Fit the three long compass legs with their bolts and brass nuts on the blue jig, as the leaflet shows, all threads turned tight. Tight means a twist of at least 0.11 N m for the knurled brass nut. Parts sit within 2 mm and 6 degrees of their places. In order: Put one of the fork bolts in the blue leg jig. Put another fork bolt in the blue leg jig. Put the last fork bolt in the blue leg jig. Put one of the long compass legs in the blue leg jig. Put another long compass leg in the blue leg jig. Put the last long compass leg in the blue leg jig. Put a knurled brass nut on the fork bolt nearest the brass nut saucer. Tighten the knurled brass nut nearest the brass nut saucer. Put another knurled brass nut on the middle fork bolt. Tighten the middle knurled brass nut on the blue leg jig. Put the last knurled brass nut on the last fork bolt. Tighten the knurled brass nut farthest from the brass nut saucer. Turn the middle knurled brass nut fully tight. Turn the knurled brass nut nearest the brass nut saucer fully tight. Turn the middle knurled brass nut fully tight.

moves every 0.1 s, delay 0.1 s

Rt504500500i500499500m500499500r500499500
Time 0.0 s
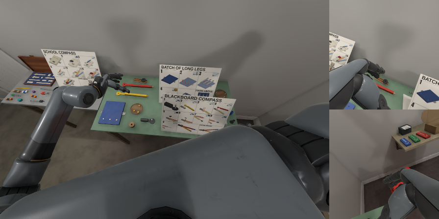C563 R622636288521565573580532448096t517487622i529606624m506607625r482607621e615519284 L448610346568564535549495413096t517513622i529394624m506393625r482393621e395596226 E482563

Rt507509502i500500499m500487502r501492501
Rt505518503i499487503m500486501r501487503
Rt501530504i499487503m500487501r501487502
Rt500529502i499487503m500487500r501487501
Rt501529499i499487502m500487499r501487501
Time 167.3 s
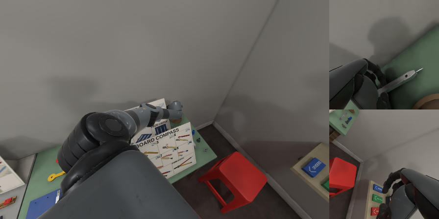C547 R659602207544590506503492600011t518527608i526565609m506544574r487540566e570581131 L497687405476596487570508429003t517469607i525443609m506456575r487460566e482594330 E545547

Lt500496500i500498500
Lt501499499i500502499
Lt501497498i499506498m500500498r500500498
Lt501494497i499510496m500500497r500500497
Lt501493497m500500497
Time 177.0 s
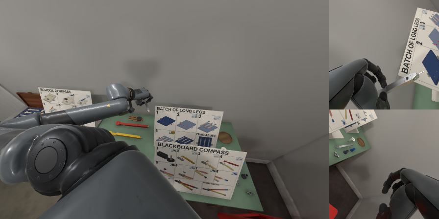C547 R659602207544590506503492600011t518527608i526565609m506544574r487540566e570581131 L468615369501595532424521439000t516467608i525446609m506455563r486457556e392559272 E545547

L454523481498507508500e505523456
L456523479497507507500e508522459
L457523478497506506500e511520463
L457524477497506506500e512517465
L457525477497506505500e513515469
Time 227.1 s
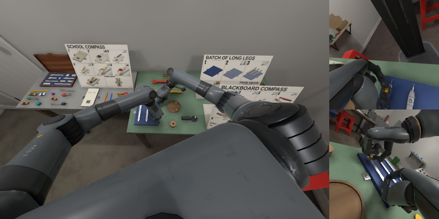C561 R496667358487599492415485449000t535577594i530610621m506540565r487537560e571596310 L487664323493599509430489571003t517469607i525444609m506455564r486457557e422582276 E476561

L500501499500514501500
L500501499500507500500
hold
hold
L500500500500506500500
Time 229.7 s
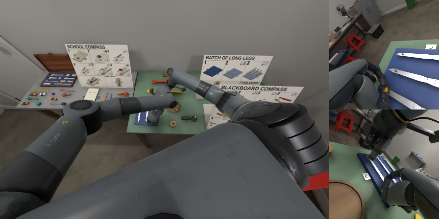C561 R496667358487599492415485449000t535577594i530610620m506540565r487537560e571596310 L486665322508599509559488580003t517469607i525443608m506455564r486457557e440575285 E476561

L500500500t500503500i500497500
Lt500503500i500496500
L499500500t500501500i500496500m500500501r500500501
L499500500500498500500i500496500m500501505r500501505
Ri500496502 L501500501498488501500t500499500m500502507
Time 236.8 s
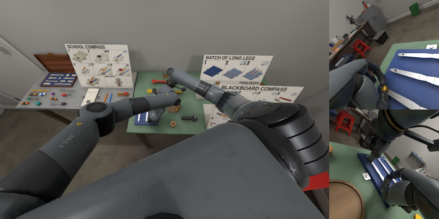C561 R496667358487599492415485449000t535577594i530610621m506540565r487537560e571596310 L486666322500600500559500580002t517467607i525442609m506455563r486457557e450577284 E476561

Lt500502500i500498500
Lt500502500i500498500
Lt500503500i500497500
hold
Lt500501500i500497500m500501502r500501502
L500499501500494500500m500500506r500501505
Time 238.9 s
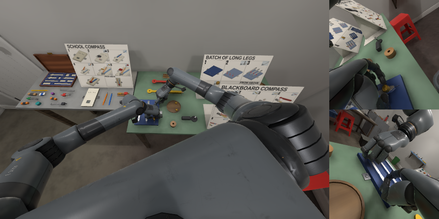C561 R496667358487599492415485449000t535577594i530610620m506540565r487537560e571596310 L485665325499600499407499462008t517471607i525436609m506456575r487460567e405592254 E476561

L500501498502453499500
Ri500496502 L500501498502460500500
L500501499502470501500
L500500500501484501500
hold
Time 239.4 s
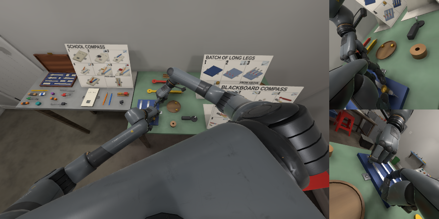C561 R496666358487599492415485449000t535577594i529610621m506540565r487537560e571596310 L485665324501600499447500415008t517471607i525436609m506456575r487460567e413606237 E476561

hold
L501501500501500500500
L501500500
hold
Ri500497501
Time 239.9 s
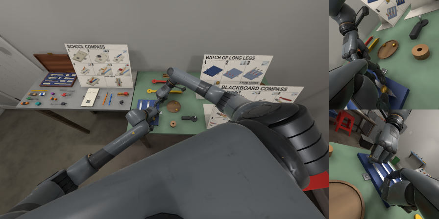C561 R496666358487599492415485449000t535577594i529610621m506540565r487537560e571596310 L485665324500600500448500415008t517471607i525436609m506456575r487460567e414607235 E476561

Li500501500
Lt500496501i499505500
hold
L500500501i499505500
Lt500502500i499505500
Lt501501499i500502499
Lt501497497i500503497m500500498r500500498
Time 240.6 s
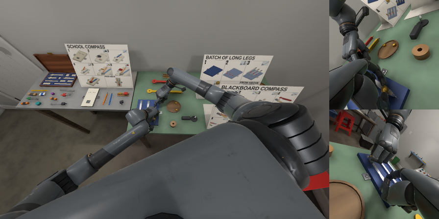C561 R496666358487599492415485449000t535577594i530610621m506540565r487537560e571596310 L485665324500600500448500415003t517469608i525442610m506456575r487460567e414607235 E476561

L499501500t501493497i500504497m500500497r500500497
Lt501496499i500502499m500500497
Li500503499m500500497r500500497
Lm500500497r500500497
L500500500500505500500t500497499m500500497r500500497
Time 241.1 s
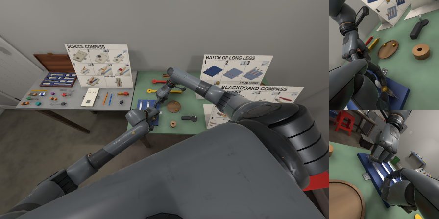C561 R496666358487599492415485449000t535577594i530610621m506540565r487537560e571596310 L485665324500600500448500415003t517468607i525442609m506456571r487460563e414607235 E476561

L500501501500512500500m500500497r500500497
L501501501499520500500
L501501501499528500500t500496499m500500497r500499498
L501501501500532500500i500504498
L501501501500533500500t501495499i500505498m500500497r500499499
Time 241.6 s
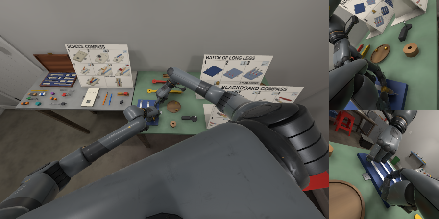C561 R496666358487599492415485449000t535577594i530610621m506540565r487537560e571596310 L485665325500600500422500437003t517468607i525443609m506456566r487459559e406597247 E476561

L502500501499533499500t501494498r500499498e496471536
L501500501499533499500i499506497m500499498
L501501500499533500500t501493497r500499499
L501501500499534500500
L502500500499534500500
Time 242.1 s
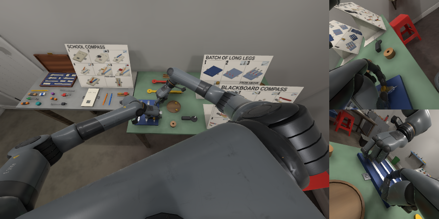C561 R496667358487599492415485449000t535577594i530610621m506540565r487537560e571596310 L486666324500600501401500487002t517468607i525443608m506455564r487458557e406586261 E476561

L502500500499533500500
L502500500499533500500
L502500500499534500500
L501500499499534500500
L501500499499533500500
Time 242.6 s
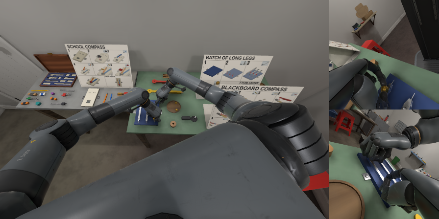C561 R496667358487599492415485449000t535577594i530610621m506540565r487537560e571596310 L487666324500600501415500553002t517467607i525443608m506455563r486458557e422583275 E476561

L501501499499533500500
L501500499500533500500
L501500499500533501500
L501501499500534501500
L501500499500534501500e532492510
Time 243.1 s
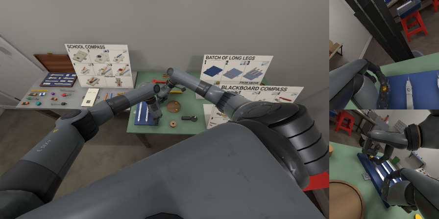C561 R496667358487599492415485449000t535577594i530610621m506540565r487537560e571596310 L487666323500600500460500592002t517467607i525443608m506455563r486458557e438581281 E476561

L501500499500533501500
L500500499500533501500
L500501499499534500500
L500501499499534500500
L500500499500533501500
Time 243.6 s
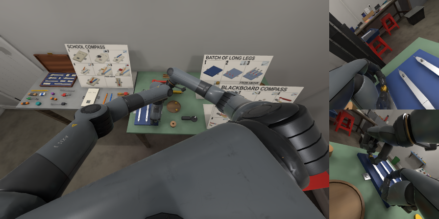C561 R496667358487599492415485449000t535577594i530610621m506540565r487537560e571596310 L487666322501600500521500598002t517467607i525443608m506455563r486458557e450578284 E476561

L500500499501530501500e504494503
L500501499500524500500
L500501499500515500500
L501500500t501495499
hold
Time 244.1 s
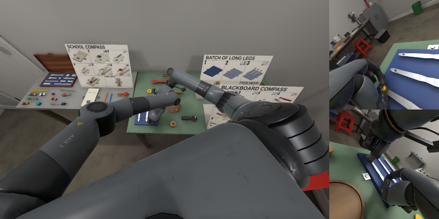C561 R496667358487599492415485449000t535577594i530610621m506540565r487537560e571596310 L486666322500600500559500581002t516467607i525443608m506455563r486458557e450577284 E476561

Lr500499499
hold
Lt501497499i500503499r500500499
Lt500500499i500501500r500501501
Lt500501500i500499500
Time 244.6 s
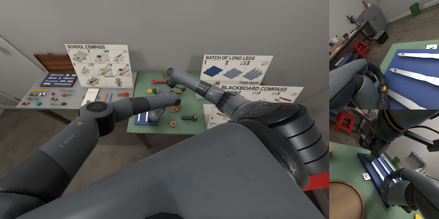C561 R496667358487599492415485449000t535577594i530610621m506540565r487537560e571596310 L486666322500600500559500581002t516468607i525442609m506455563r486457556e450577284 E476561

Lt500502500i500498500
Lt500502500i500498500
Lt500503500i500497500
Lt500502500
hold
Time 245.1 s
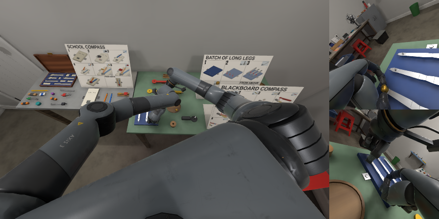C561 R496667358487599492415485449000t535577594i530610621m506540565r487537560e571596310 L486666322500600500559500581007t516471607i525439609m506455563r487458557e450577284 E476561

L500499500500493500500i500498500m500501504r500501503
L500497501500481500500t501500500m500500506r500501505
L500497502500467500500m500500506r500501505
L501499502500455500500m500500506r500501505
L501501502500449500500m500501505r500501505e478504497
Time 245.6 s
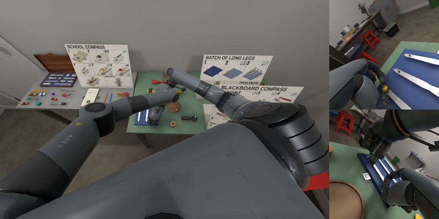C561 R496667358487599492415485449000t535577594i530610621m506540565r487537560e571596310 L487665322500600501527499596009t517471607i525437609m506455570r487459562e448578283 E476561

Ri500496501 L500500503500447500500m500501504
L499500503500447499500
L499500503500447499500e451508485
L498500503500447499500
L498499502500446499500
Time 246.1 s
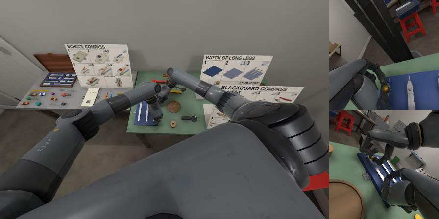C561 R496667358487599492415485449000t535577594i530610620m506540565r487537560e571596310 L487665324499600500434499575008t517471607i525436609m506456574r487460566e426582277 E476561

L498500501501446500500
L498500501501447500500e456505468
L497500500501449499500
L498500500501451499500
L499500499501453499500e485521461
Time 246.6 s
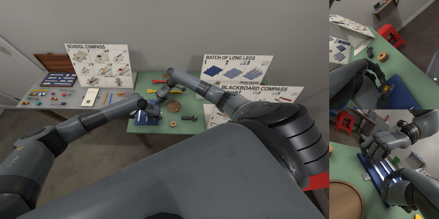C561 R496666358487599492415485449000t535577594i530610620m506540565r487537560e571596310 L485665325499600499401499487008t517471607i525436609m506456574r487460566e405586261 E476561

Ri500496502 L500501498501454499500
L500501498502456500500
L500501498502461501500
L499501499502469501500
L500501499501482500500
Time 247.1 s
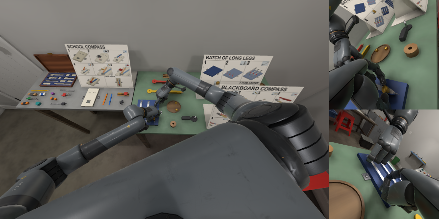C561 R496667358487599492415485449000t535577594i529610621m506540565r487537560e571596310 L485665324500600499440499420008t517471607i525436609m506456574r487460567e411604239 E476561

Ri500497501
hold
hold
Lt500496501i499505500
hold
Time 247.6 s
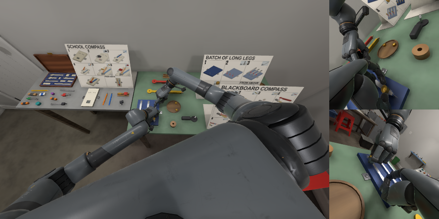C561 R496667358487599492415485449000t535577594i530610621m506540565r487537560e571596310 L485665324501600500448500415008t517471607i525437609m506456574r487460567e412605237 E476561

Lt500496500i500505500
Lt500502500i499505500
Lt501500499i500502499
Lt501497498i500504497m500500498r500500498
Lt501494497m500500497r500500497
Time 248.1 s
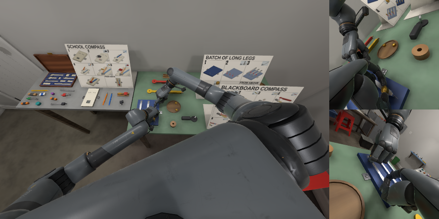C561 R496667358487599492415485449000t535577594i530610621m506540565r487537560e571596310 L485665324500600500448500415003t517469607i525442609m506456574r487460566e412605237 E476561

Lt500497499i500502499m500500497
L500500501500504500500m500500497r500500497
L500501501500511500500m500500497r500500497
L500501501500519500500t501497499i500504498m500500497r500500497
L501501502500527500500
